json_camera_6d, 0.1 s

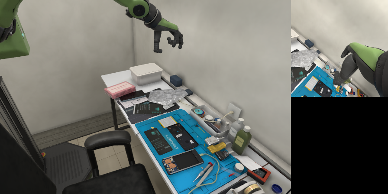R 89 -191 721, 17 80 57, 81 -44 38, 66, tips 15 12 111, 16 81 112, 3 104 125, -10 40 66. Camera 1393, -1 -83 -56
{"arm": {"position": [0.089, -0.191, 0.721], "rotation": [-0.557, -0.397, 0.729, 0.812, -0.445, 0.378], "gripper": 0.066, "thumb": [0.015, 0.012, 0.111], "index": [0.016, 0.081, 0.112], "middle": [0.003, 0.104, 0.125], "ring": [-0.010, 0.040, 0.066]}}

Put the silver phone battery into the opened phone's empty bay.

{"arm": {"position": [0.090, -0.172, 0.733], "rotation": [-0.560, -0.399, 0.726, 0.810, -0.448, 0.378], "gripper": 0.065, "thumb": [0.015, 0.012, 0.111], "index": [0.015, 0.081, 0.112], "middle": [0.004, 0.103, 0.126], "ring": [-0.010, 0.040, 0.067]}}
